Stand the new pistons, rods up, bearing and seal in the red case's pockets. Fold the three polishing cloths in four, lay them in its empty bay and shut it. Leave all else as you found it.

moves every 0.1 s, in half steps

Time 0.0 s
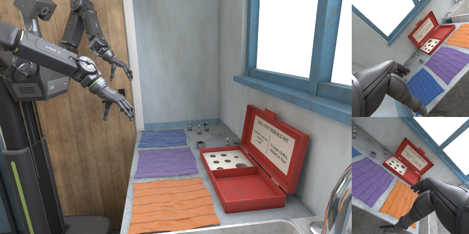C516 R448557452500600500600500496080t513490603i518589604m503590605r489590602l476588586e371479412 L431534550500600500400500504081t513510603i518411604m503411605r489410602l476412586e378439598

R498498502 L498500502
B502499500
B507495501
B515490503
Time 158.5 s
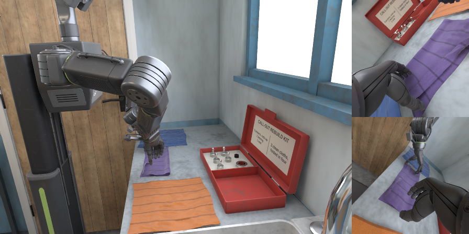C516 R473607468500600500508500600040t513513605i518566605m503565606r490566602l477567592e484517387 L468622526500600500401500515070t512502604i518420606m503419605r489420602l476419589e436538593

R498498494 L498458500
L498468498e477496511
R500498498500498500500 L498482498e458514510
Le442530507
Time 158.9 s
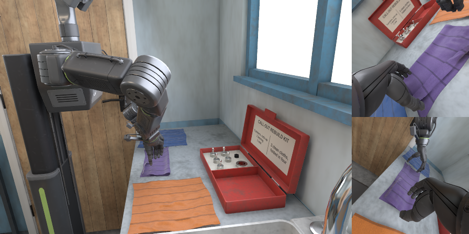C516 R473607468500600500507500600040t513513605i518566605m503565606r490566602l477567592e484517387 L468617526500600500401500515070t512502604i518420606m503419605r489420602l476419589e433537595

R498498500 Le438534505
Le436536501
Le438536497
Le438536493
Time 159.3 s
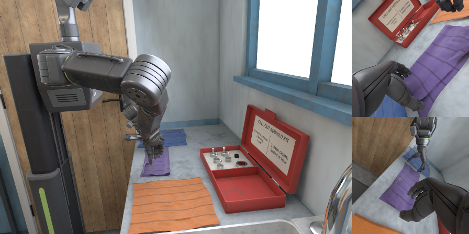C516 R473607468500600500507500600040t513513605i518566605m503565606r490566602l477567592e484517387 L468617526499600500401499515070t512502604i518420606m503419605r489420602l476419589e422543595

Le439536491
L500498500e437536487
Le437538481
Le433540477
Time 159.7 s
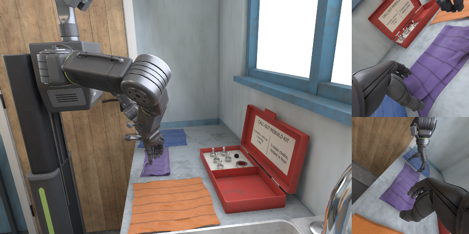C516 R473607468499600500507500600040t513513605i518566605m503565606r490566602l477567592e484517387 L468617526499600500401499515070t512502604i518420606m503419605r489420602l476419589e412549594

Le430544472
Lt500499500i500499500m500501500l500501500e428546464
R500498496 L500496502500506500500t500493500i500505500m500506500r500506500l500506502e447528477
R500496494 L500494504500516498500t500488500i500510500m500512500r500511500l500511502
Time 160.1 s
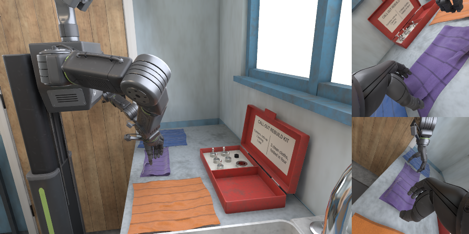C516 R473607468500600500507500600040t513513605i518566605m503565606r490566602l477567592e484516387 L468617526499600500401499517062t512498605i518423606m503423605r489423603l477425592e400556589

R500496492 L502492504500528498500t500489500i500510500m500511500r500511500l500505501
R500496492500498500500 L502494502498536498500t500496500i500507500m500505500r500504500l500503500
R499496490 L502494502498542498500t500497500m500503500r500503500l500501500
R501494490 L500496502498544498500t500496500i500501500
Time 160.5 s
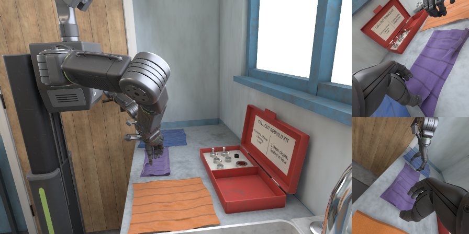C516 R473606466500600500506500600040t513513605i518566605m503565606r490566602l477567592e483515386 L469616526500600499407501538046t512490605i518432606m503432606r489431603l477430592e402552592

R501494488500498500500 L500496502498544498500t500501500m500501500r500501500l500499500
R501492486500496500500 L500496502498542498500t501500500i500501500l500500499
R499494486 L502496502498542500500t500501500l500501500
R501492484500496498500 L502496504498542500500t500499500l500501500
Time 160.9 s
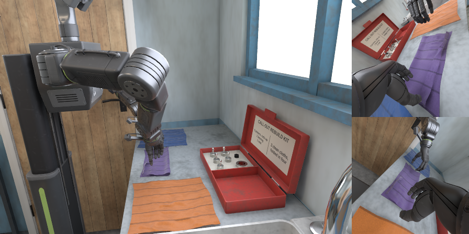C516 R474605464500600500504500600040t513513605i518566605m503565606r490566602l477567592e483513385 L469615527501600498420502560045t513490605i518432606m503432606r489432603l477430592e406545596

R501492484 L502498504498542500500
R501492484500496500500 L502498504498544498500
R501494486 L502498504500544498500
R501494486500496500500 L502496504500542498500
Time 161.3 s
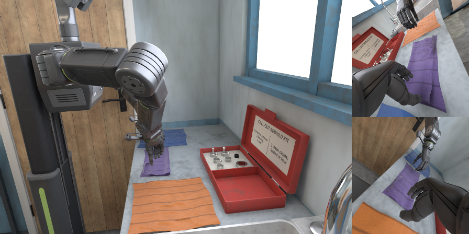C516 R474604462500600500502500600040t513513605i518566605m503565606r490566602l477567592e482510384 L469615527501600498438502578044t513489605i518432606m503432606r489432603l477430592e412540598

R501494486 L502496504498542498500
R501494488 L502496504498542498500
R501494488500498500500 L502498502498544498500
R499494490 L502498502498544500500
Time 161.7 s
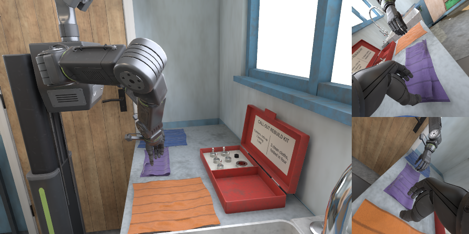C516 R475603460500600500501500600040t513513605i518566605m503565606r490566602l477567592e482508383 L470615528501600497456504590044t513489605i518432606m503432606r489432603l477430592e417537599

R499494490500498500500 L502498502498544500500
R500496492500498500500 L500498502498544500500
R500496492 L500498500498542498500
R500496494500498500500 L500498500498540498500
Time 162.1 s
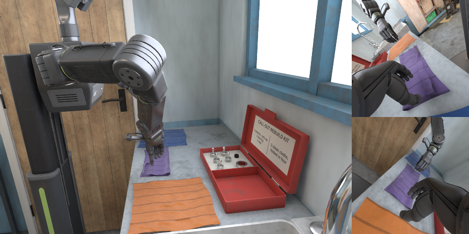C516 R475602458500600500500500600040t513513605i518566605m503565606r490566602l477567592e482506383 L471615529500600495484505599044t513489605i518432606m503432606r489432603l477430592e420538598

R500496494 L500504500500530498500
L502512502
L500514500
R498500498
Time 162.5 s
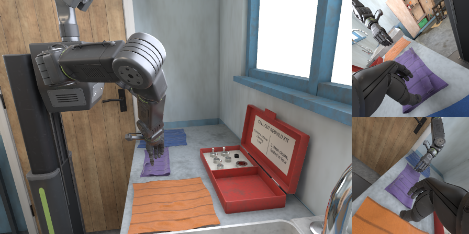C516 R475602458500600500499500600040t513513605i518566605m503565606r490566602l477567592e482505383 L471617529500600495494505600044t513489605i518432606m503432606r489432603l477430592e422540597

hold
L498500500500500500500
hold
hold
hold
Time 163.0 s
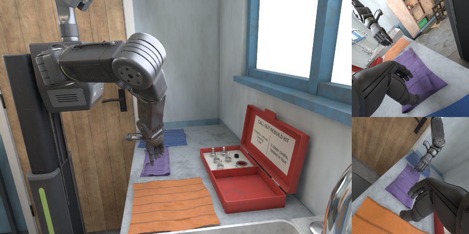C516 R475602458500600500499500600040t513513605i518566605m503565606r490566602l477567592e482505383 L471617529500600495494505600044t513489605i518432606m503432606r489432603l477430592e422540597

R499498490e491504486 L500506502
R501494480e483504475 L498514504
R504492466e472500457 L498522506
R506490454e463498450 L496524506
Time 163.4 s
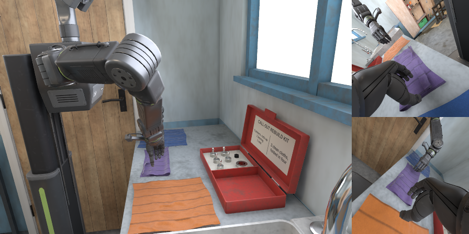C516 R476601454500600500499500600040t513513605i518566605m503565606r490566602l477567592e479506379 L471620530500600495494505600044t513489605i518432606m503432606r489432603l477430592e422541597

R507488446e453496438 L498522504
R509488441e447498437 L498518504
R509488441e445502443 L498514502
R507488446e447500449 L498512500
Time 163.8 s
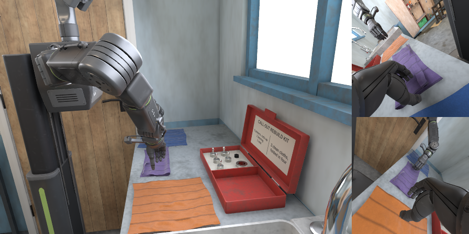C516 R477599444500600500500500600040t513513605i518566605m503565606r490566602l477567592e470506368 L471623531500600495494505600044t513489605i518432606m503432606r489432603l477430592e423542596

R504490458e456504460 L498512500
R502492470500498500500e466506472 L498512500
R501496482
hold
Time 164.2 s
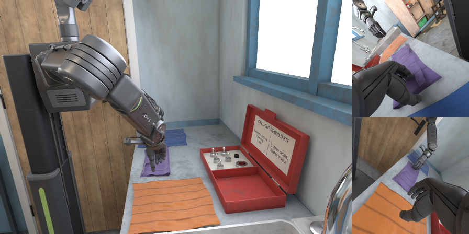C516 R478598439500600500499500600040t513513605i518566605m503565606r490566602l477567592e463506363 L471624531500600495494505600044t513489605i518432606m503432606r489432603l477430592e423543595

hold
hold
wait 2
L498504496t500498500i500502500m500502500r500502500l500502500
L498504494t500494499i500504499m500502499r500505500l500505500
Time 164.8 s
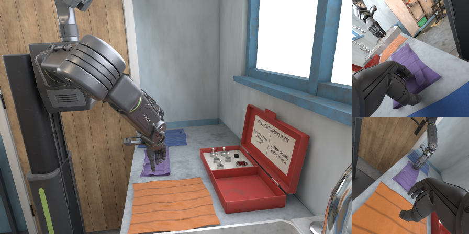C516 R478598439500600500499500600040t513513605i518566605m503565606r490566602l477567592e463507362 L471624531500600496494504600044t513489604i518433606m503433606r489432603l477431592e423543595

L500504492t501482497i500510498m500505499r500506500l500506500
R498498500 L500504492t501477496i500511498m500506499r500505500l500505500
R498498500 L500502492t502471491i499514497m501509498r500505500l500504500
L498500494t503474489i499515496m501511498r500506500l500505500
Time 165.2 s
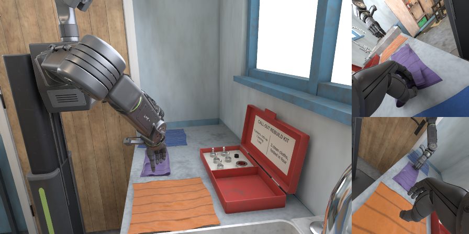C516 R478598439500600500499500600040t513513605i518566605m503565606r490566602l477567592e463507362 L471625529500600495494505600012t514467600i517445604m503439604r489439603l477438592e423544595

L498500494t502482492i500513496m500510498r500507500l500507500
L498500494t501492498i500509498m500507499r500506500l500507500
L498500494t500495499i500509498m500505500r500505500l500506500
L500500492t500496499r500505500l500505500
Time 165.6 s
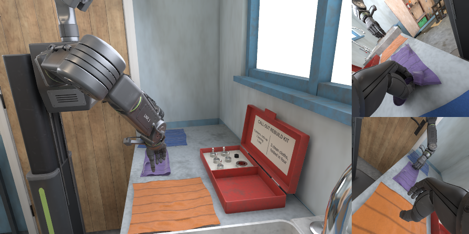C516 R478598439500600500499500600040t513513605i518566605m503565606r490566602l477567592e463506362 L471625528500600495494505600000t515460598i518449604m504448603r489447603l476446592e423544595

L500500492t500498500i500508498m500503500r500505499
L500500492t500496499m500503499l501503500
L498500494t500494498i499509497m500504499
L498500494t500495498i499509497r500502500l500502500
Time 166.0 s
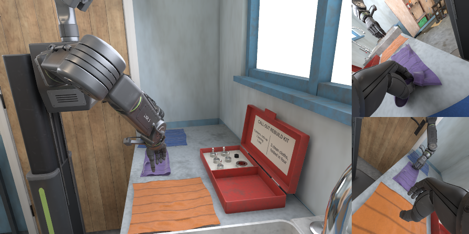C516 R478598439500600500499500600040t513513605i518566605m503565606r490566602l477567592e463506362 L471625527500600495494505600000t515460599i518449604m504449604r489451602l477450592e424545594

Lt500497500i499508498
Lt500499500i500507498
Lt499501502i500506499m500502500l500501500
Lt499503502i500504499m500501500r500501500
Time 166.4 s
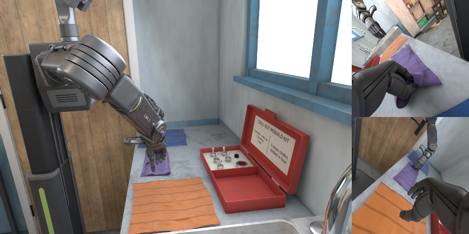C516 R478598439500600500499500600040t513513605i518566605m503565606r490566602l477567592e463506362 L471624527500600495494505600000t514462601i517450605m503450604r489453602l477451592e424545594

L498502498t499504502i500503499l500501500
Lt499504502i500502500r500502500l500502500
Lt499505502i500501500m500500501
Lt499505502
hold
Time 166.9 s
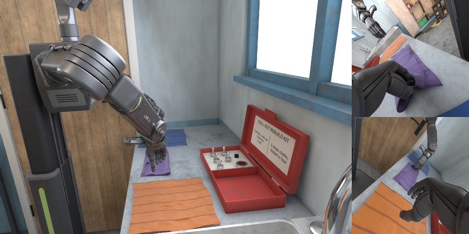C516 R478598439500600500499500600040t513513605i518566605m503565606r490566602l477567592e463506362 L471624527500600495494505600005t513468603i517451605m503451605r489455602l476453592e424545594

Lr500501500
hold
Lt500501500l500501500
Lt501494498i500504499m500502499
Lt502483493i500510497m500505498
Lt504473486i499515494m500508497
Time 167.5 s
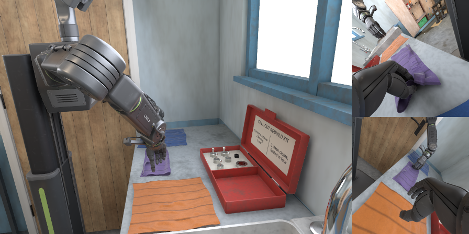C516 R478598439500600500499500600040t513513605i518566605m503565606r490566602l477567592e463506362 L471625527500600495494505600001t513466603i518453605m503452604r489456602l476454592e424545594

Lt504472484i499516493m500508497
Lt504472484r500501500
Li501517492l500501500
Lt505472484m501508496r500502500
